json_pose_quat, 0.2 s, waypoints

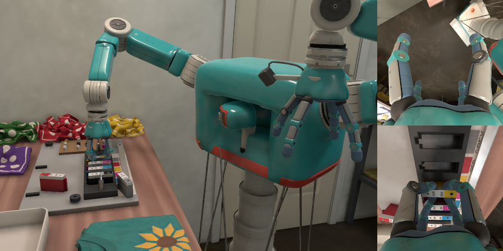R 403 -329 64, 1 -1 -100, -38 92 -1, 25, tips 0 -19 122, 18 0 122, 0 19 123, -18 0 123. L 317 333 301, 1 1 -100, 0 -100 -1, 126, tips 0 73 123, 73 0 123, 0 -73 123, -73 0 123. Base. Camera 817 598 488, -62 -73 -30, -77 64 3
{"right": {"position": [0.403, -0.329, 0.064], "rotation": [0.003, -0.195, 0.981, -0.007], "gripper": 0.025, "thumb": [0.000, -0.019, 0.122], "index": [0.018, 0.000, 0.122], "middle": [0.000, 0.019, 0.123], "ring": [-0.018, 0.000, 0.123]}, "left": {"position": [0.317, 0.333, 0.301], "rotation": [0.004, -1.000, 0.001, -0.004], "gripper": 0.126, "thumb": [0.000, 0.073, 0.123], "index": [0.073, 0.000, 0.123], "middle": [0.000, -0.073, 0.123], "ring": [-0.073, 0.000, 0.123]}, "base": [0.000, 0.000, 0.000]}

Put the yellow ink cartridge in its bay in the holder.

{"right": {"position": [0.402, -0.329, 0.064], "gripper": 0.010, "thumb": [0.000, -0.011, 0.119], "index": [0.005, -0.001, 0.116], "middle": [0.000, 0.006, 0.116], "ring": [-0.004, -0.001, 0.116]}}
